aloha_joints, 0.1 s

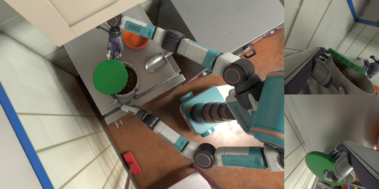R joints 34 56 17 36 83 -101 88, 476 -599 104, 65 76 -1, -6 3 -100, 50, tips 15 15 122, 24 80 123, 6 80 123, -9 32 79, -18 32 70. L joints 58 -14 -87 49 44 5 87, 495 -401 79, -25 -93 -26, -95 29 -12, 93, tips 20 20 118, 24 -117 111, 5 -107 122, -12 -105 120, -28 -102 98. Torso joints 428. Camera 478 -232 1207, -6 -10 -99, -87 50 0
[1.008, -0.250, -1.521, 0.861, 0.776, 0.089, 1.512, 1.00, 0.020, 0.020, 0.118, 0.024, -0.117, 0.111, 0.005, -0.107, 0.122, -0.012, -0.105, 0.120, -0.028, -0.102, 0.098, 0.589, 0.975, 0.304, 0.630, 1.454, -1.762, 1.541, 0.53, 0.015, 0.015, 0.122, 0.024, 0.080, 0.123, 0.006, 0.080, 0.123, -0.009, 0.032, 0.079, -0.018, 0.032, 0.070, 0.428]

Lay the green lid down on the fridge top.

[1.009, -0.251, -1.523, 0.860, 0.777, 0.091, 1.513, 1.00, 0.020, 0.020, 0.118, 0.024, -0.118, 0.111, 0.005, -0.107, 0.121, -0.013, -0.105, 0.121, -0.028, -0.102, 0.098, 0.582, 0.965, 0.308, 0.651, 1.455, -1.755, 1.557, 0.54, 0.015, 0.015, 0.121, 0.024, 0.079, 0.124, 0.006, 0.080, 0.123, -0.009, 0.032, 0.078, -0.018, 0.032, 0.071, 0.428]
